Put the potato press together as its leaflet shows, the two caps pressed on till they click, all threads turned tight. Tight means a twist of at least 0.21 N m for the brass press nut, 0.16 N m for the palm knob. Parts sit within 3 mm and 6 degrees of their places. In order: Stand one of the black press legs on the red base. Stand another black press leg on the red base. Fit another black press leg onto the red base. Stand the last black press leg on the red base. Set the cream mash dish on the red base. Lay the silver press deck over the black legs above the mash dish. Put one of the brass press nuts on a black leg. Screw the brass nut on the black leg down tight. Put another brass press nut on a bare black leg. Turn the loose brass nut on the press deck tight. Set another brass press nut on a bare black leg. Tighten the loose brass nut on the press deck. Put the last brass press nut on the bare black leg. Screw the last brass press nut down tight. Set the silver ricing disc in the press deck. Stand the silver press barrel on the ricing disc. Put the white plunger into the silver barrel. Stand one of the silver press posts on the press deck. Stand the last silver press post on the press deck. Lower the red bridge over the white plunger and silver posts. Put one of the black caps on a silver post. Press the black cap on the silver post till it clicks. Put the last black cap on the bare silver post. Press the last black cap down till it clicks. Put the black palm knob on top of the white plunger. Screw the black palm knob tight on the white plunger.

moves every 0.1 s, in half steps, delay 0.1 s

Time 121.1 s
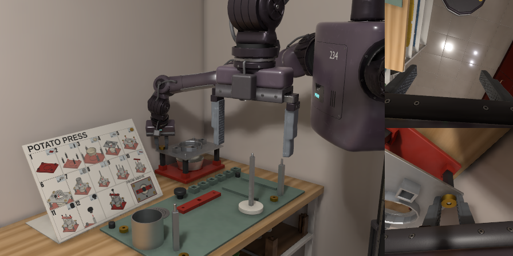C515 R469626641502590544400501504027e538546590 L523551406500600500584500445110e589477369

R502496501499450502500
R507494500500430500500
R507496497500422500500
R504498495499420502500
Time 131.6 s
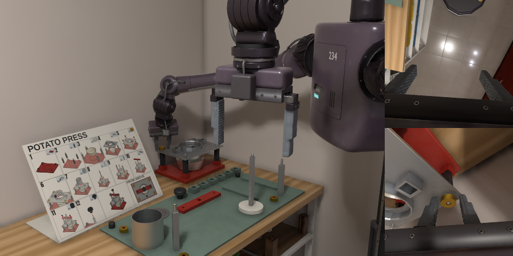C515 R469626641484590540408500462036e555545603 L524551406500600500584500445110e589478369

R502498497498420499500
R500498497500420500500
R501496498499422502500
R501496498499422502500
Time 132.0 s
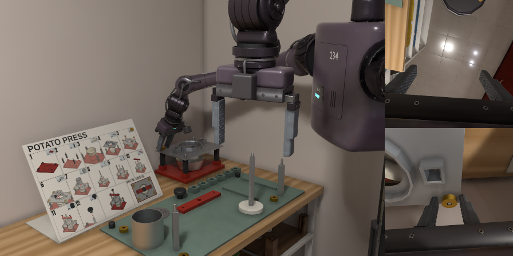C515 R469626641462590520453500412036e564540608 L523551406500600500584500445110e589478369

R504496501500420500500
R503498500500420500500
R502498497500424500484
R502498494500448500500
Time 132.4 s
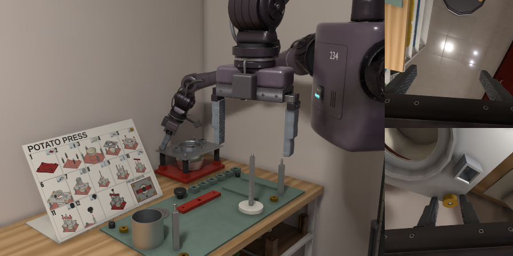C515 R469626641458590496510500400036e559541606 L524551406500600500584500445110e589478369

hold
R504498498500524500500
R504498498502560501500
R507498497502576501500e536490519
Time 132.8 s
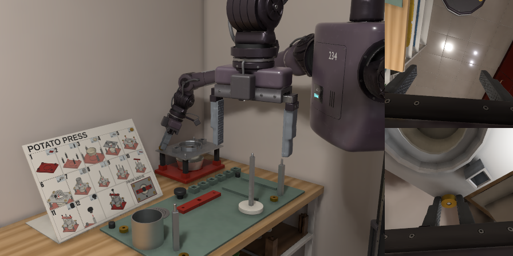C515 R469626641457590501497500400025e562541607 L523551406500600500584500445110e589478369

R504498498500580500500
R502500497500580500494
R502500497500580500500
R502500497499580502500
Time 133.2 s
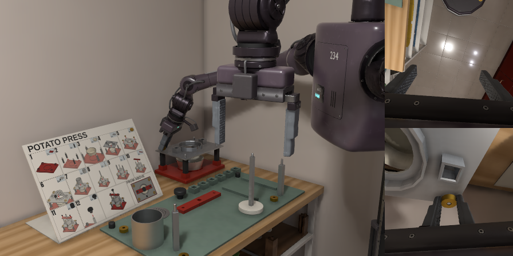C515 R469626641466590526441501419025e563541607 L523551406500600500584500445110e589478369

R503500500499578502500
R503500500499578502500
R503500500500580500500
R501498498500580500500
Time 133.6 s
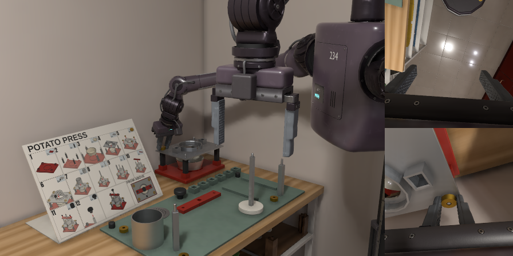C515 R469626641483590540408500460025e551547600 L523551406500600500584500445110e589478369

R501498498500576500511
R502498497502550501500
R505498496500518503500
R503498500500478503500
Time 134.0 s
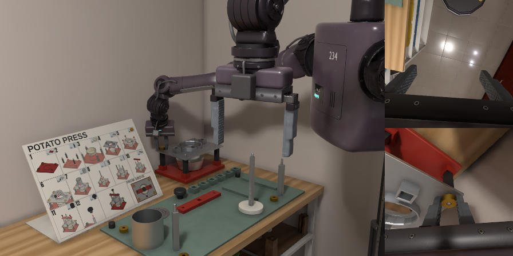C515 R469626641503590544400501504025e540548591 L523551406500600500584500445110e589478369

R503496500499444502500e556494548
R506494499500426500500
R505496496500420500500
R502498497500420500500
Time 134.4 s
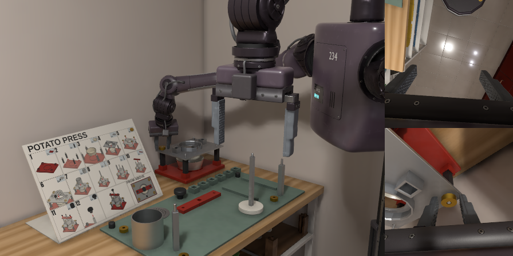C515 R469626641484590541407501463036e554545602 L524551406500600500584500445110e589478369

R502498497498420499500
R501498496498420499500
R501496498499420502500
R503496500499420502500
